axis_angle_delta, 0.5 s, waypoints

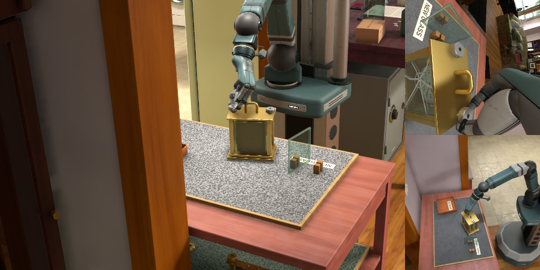R 629 191 165, 33 -34 -88, 57 82 -11, 9, tips 17 30 124, 15 63 126, 6 44 63. Base. Camera 2008 1218 897, -69 -58 -43, -62 78 -5

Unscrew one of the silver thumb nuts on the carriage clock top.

position: 0.2 0.0 0.0; rotation: 0.43 0.44 -0.79 21.4; gripper: 1.6; thumb: 0.0 -0.5 0.0; index: -0.1 0.6 0.0; middle: 0.0 0.0 0.0
base: 0.0 0.0 0.0
